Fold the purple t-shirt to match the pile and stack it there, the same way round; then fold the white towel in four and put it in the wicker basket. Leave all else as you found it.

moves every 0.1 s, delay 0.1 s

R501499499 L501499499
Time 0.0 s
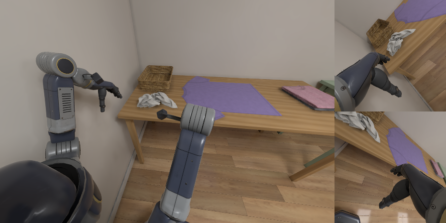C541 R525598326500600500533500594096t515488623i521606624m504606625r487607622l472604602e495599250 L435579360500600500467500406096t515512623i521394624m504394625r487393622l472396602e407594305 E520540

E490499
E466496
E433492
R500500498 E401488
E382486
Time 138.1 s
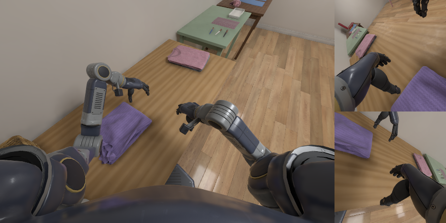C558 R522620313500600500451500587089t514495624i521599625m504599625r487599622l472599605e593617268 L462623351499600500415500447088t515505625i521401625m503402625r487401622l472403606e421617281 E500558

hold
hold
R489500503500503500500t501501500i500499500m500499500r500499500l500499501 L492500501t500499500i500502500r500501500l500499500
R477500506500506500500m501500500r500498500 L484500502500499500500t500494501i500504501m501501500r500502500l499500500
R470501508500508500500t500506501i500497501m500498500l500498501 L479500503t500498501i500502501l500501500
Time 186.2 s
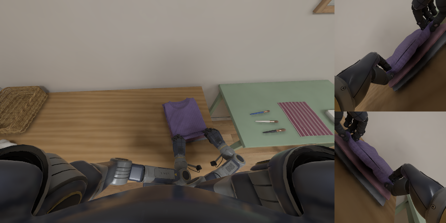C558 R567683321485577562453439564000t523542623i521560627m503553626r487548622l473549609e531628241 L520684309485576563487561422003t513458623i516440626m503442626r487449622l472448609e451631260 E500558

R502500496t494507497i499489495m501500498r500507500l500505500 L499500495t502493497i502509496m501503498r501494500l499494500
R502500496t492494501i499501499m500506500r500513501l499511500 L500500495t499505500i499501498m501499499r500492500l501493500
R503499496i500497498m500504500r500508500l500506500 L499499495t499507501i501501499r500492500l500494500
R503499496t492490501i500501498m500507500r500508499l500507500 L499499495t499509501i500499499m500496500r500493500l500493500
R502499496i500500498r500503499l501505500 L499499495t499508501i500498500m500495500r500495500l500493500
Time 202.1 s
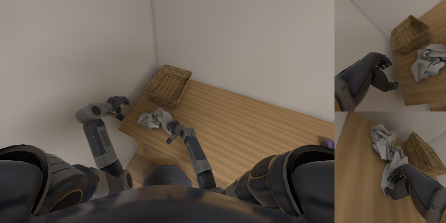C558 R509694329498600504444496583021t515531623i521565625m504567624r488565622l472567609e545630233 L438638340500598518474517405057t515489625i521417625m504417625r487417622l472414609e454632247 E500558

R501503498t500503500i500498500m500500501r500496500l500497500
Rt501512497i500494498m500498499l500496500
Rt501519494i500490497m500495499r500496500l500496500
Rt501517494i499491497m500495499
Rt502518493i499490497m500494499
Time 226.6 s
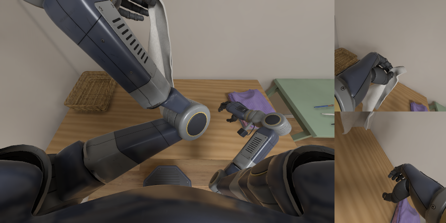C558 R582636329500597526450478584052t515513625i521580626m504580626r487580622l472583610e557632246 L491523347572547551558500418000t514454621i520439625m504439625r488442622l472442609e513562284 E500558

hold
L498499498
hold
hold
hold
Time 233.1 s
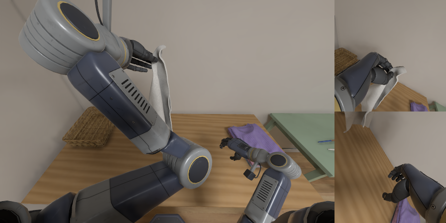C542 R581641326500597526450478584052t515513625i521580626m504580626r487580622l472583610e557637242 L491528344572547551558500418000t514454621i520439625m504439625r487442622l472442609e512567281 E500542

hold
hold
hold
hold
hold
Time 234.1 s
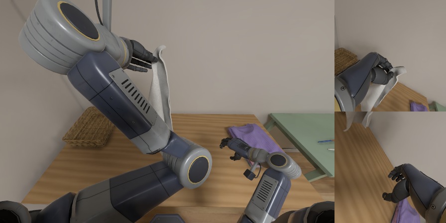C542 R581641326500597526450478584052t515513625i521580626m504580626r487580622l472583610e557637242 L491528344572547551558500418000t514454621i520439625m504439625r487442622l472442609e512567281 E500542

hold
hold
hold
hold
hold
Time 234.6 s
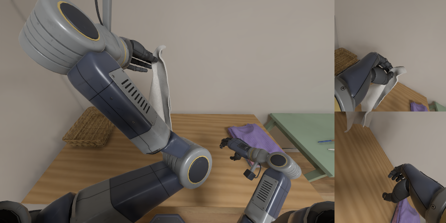C542 R581641326500597526450478584052t515513625i521580626m504580626r487580622l472583610e557637242 L491528344572547551558500418000t514454621i520439625m504439625r487442622l472442609e512567281 E500542

hold
hold
hold
hold
hold
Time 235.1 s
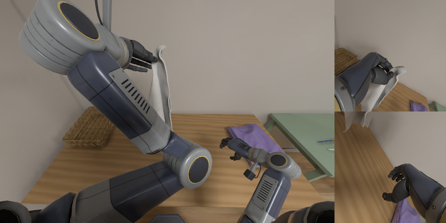C542 R581641326500597526450478584052t515513625i521580626m504580626r487580622l472583610e557637242 L491528344572547551558500418000t514454621i520439625m504439625r487442622l472442609e512567281 E500542

hold
hold
hold
hold
hold
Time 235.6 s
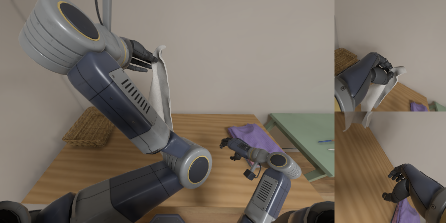C542 R581641326500597526450478584052t515513625i521580626m504580626r487580622l472583610e557637242 L491528344572547551558500418000t514454621i520439625m504439625r487442622l472442609e512567281 E500542

hold
hold
hold
hold
hold
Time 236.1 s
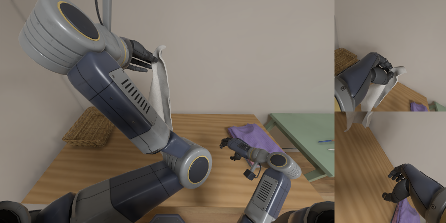C542 R581641326500597526450478584052t515513625i521580626m504580626r487580622l472583610e557637242 L491528344572547551558500418000t514454621i520439625m504439625r487442622l472442609e512567281 E500542

hold
hold
hold
hold
hold
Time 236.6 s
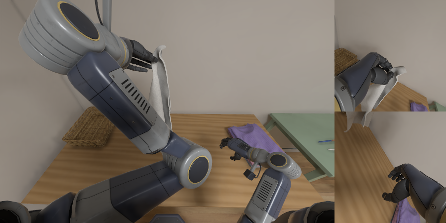C542 R581641326500597526450478584052t515513625i521580626m504580626r487580622l472583610e557637242 L491528344572547551558500418000t514454621i520439625m504439625r487442622l472442609e512567281 E500542

hold
hold
hold
hold
hold
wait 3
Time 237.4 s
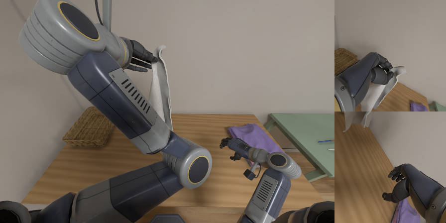C542 R581641326500597526450478584052t515513625i521580626m504580626r487580622l472583610e557637242 L491528344572547551558500418000t514454621i520439625m504439625r487442622l472442609e512567281 E500542

hold
hold
hold
hold
L498500499
L496502503502499497500
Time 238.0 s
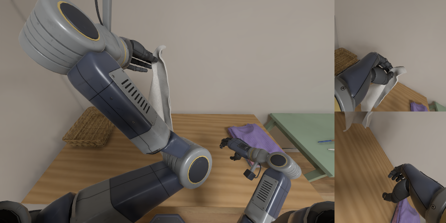C542 R581641326500597526450478584052t515513625i521580626m504580626r487580622l472583610e557637242 L491528344572547551558500418000t514454621i520439625m504439625r487442622l472442609e512567281 E500542

L493504508503499494500
L491506511505500493500
L489507513506500492500
L488507515506500491500
L488508516507500490500
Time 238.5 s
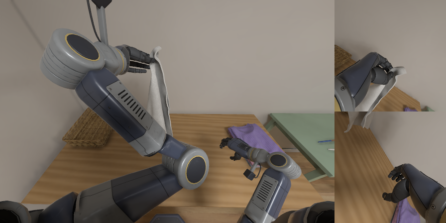C542 R581641326500597526450478584052t515513625i521580626m504580626r487580622l472583610e557637242 L488531350577534554558500418000t514454621i520439625m504439625r488442622l472442609e512571281 E500542

L488508516507500490500
L488508516507499490500
L489508516507499490500
L490507514506499491500
L491506512505500492500
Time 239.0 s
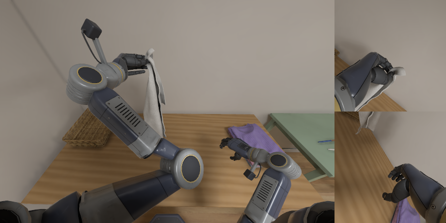C542 R582641326500597526450477584052t515513625i521580626m504580626r487580622l472583610e557637242 L482535360581513558558500419000t514454621i520439625m504439625r488442622l472442609e510578282 E500542

L492505509504500494500
L495503505503499496500
hold
L499500498500500500500
hold
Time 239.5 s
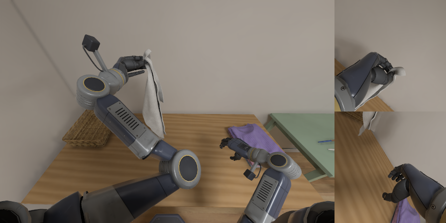C542 R582641326500597526450478584052t515513625i521580626m504580626r487580622l472583610e557637242 L480536364581503558558500419000t514454621i520439625m504439625r488443622l472442609e509581282 E500542

hold
hold
hold
Le488518508
L499498498e476534515
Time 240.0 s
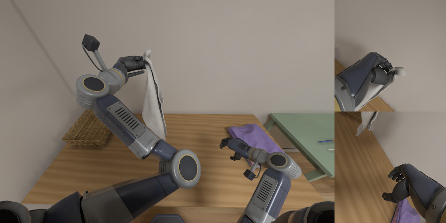C542 R582641326500597526450478584052t515513625i521580626m504580626r487580622l472583610e557637242 L480536364581503558558500419000t514454621i520439625m504439625r488443622l472442609e509581282 E500542

Le470537516
Le467534515
Le464531514
Le463528513
Le462524511
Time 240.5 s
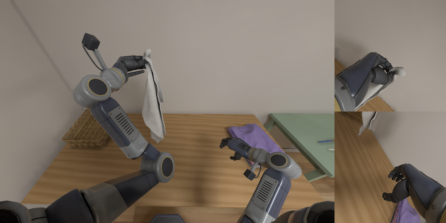C542 R582641326500597526450478584052t515513625i521580626m504580626r487580622l472583610e557637242 L480536364581504559559499419000t514454621i520439625m504439625r488443622l472442609e493599290 E500542

Le461520510
Le461517509
Le461515508
Le460512507
Le461509506
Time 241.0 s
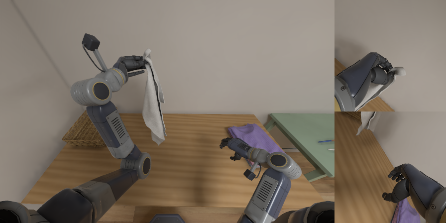C542 R582641326500597526450477584052t515513625i521580626m504580626r487580622l472583610e557637242 L480536364581504559559499419000t514454621i520439625m504439625r488443622l472442609e472609295 E500542

L499500498e474505503
hold
hold
L500499499
hold
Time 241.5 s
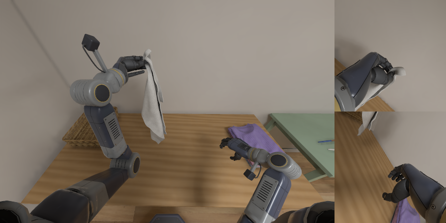C542 R582641326500597526450478584052t515513625i521580626m504580626r487580622l472583610e557637242 L480536363581504558558500419000t514454621i520439625m504439625r488443622l472442609e461612297 E500542

hold
hold
hold
hold
hold
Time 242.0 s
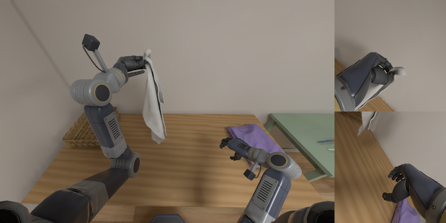C542 R582641326500597526450478584052t515513625i521580626m504580626r487580622l472583610e557637242 L480536364581504558558500419000t514454621i520439625m504439625r488443622l472442609e461612297 E500542

hold
hold
hold
hold
hold
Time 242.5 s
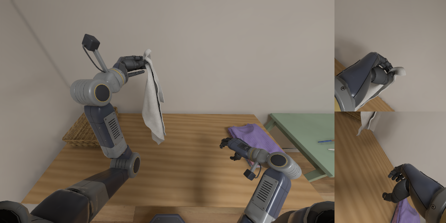C542 R582641326500597526450478584052t515513625i521580626m504580626r487580622l472583610e557637242 L480536364581504558558500419000t514454621i520439625m504439625r488443622l472442609e461612297 E500542

hold
hold
hold
hold
hold
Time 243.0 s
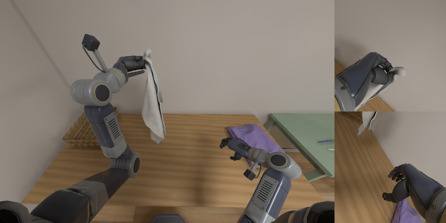C542 R582641326500597526450478584052t515513625i521580626m504580626r487580622l472583610e557637242 L480536364581504558558500419000t514454621i520439625m504439625r488443622l472442609e461612297 E500542

hold
hold
hold
hold
hold
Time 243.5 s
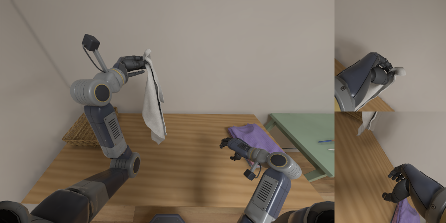C542 R582641326500597526450478584052t515513625i521580626m504580626r487580622l472583610e557637242 L480536364581504558558500419000t514454621i520439625m504439625r488443622l472442609e461612297 E500542

hold
hold
hold
hold
hold
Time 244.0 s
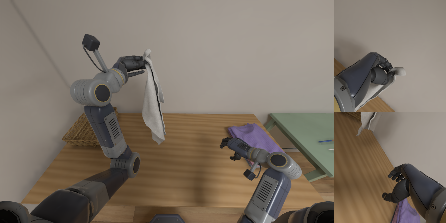C542 R582641326500597526450478584052t515513625i521580626m504580626r487580622l472583610e557637242 L480536364581504558558500419000t514454621i520439625m504439625r488443622l472442609e461612297 E500542

hold
hold
hold
hold
hold
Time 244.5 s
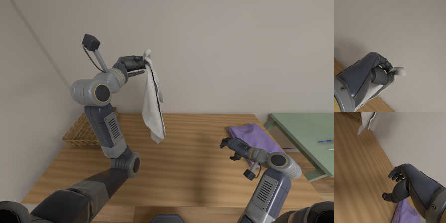C542 R582641326500597526450478584052t515513625i521580626m504580626r487580622l472583610e557637242 L480536364581504558558500419000t514454621i520439625m504439625r488443622l472442609e461612297 E500542

hold
hold
hold
hold
hold
hold
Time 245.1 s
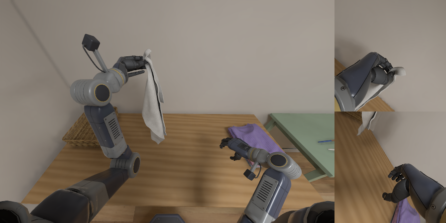C542 R582641326500597526450478584052t515513625i521580626m504580626r487580622l472583610e557637242 L480536364581504558558500419000t514454621i520439625m504439625r488443622l472442609e461612297 E500542

hold
hold
hold
hold
hold
hold
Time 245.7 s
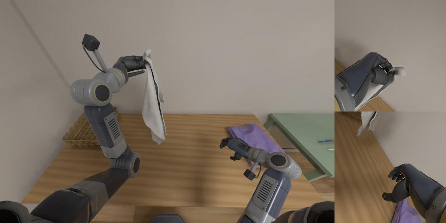C542 R582641326500597526450478584052t515513625i521580626m504580626r487580622l472583610e557637242 L480536364581504558558500419000t514454621i520439625m504439625r488443622l472442609e461612297 E500542

hold
hold
hold
hold
hold
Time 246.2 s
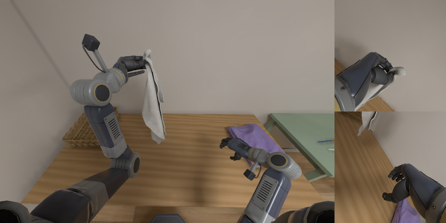C542 R582641326500597526450478584052t515513625i521580626m504580626r487580622l472583610e557637242 L480536364581504558558500419000t514454621i520439625m504439625r488443622l472442609e461612297 E500542

hold
hold
hold
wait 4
R497497500498501503500t500501500l501499500
R494495502496502506500i500499500m500499500r500499500
